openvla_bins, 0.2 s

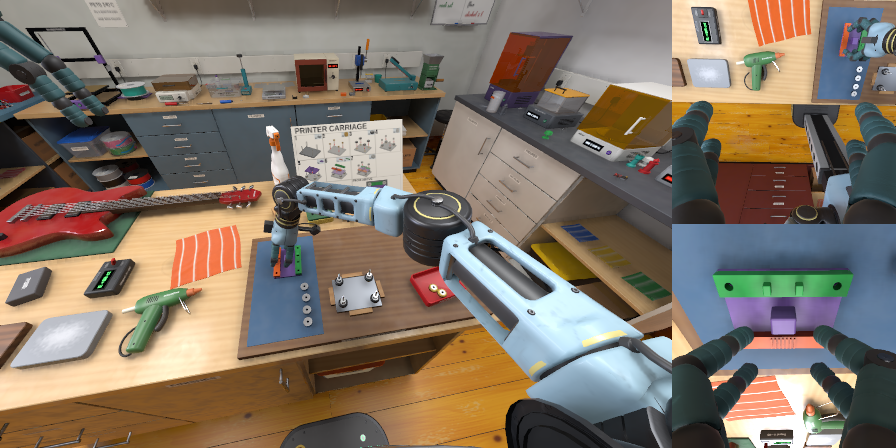R -161 87 648, -29 71 65, 15 70 -70, 48, tips 18 -32 131, 19 32 131, -19 32 131, -19 -32 131. L -372 -132 267, 0 71 71, 98 -12 12, 112, tips 19 66 131, 19 -66 131, -19 -66 131, -19 66 131. Base. Head -10 45. Camera 1448, 0 -70 -71

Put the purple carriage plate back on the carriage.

128 135 135 128 128 128 57 128 138 128 128 118 128 128 118 128 128 137 128 128 128 128 128 128 128 255 128 128 128 128 128 128 128 128 128 128 128 128 128 128 128 128 128
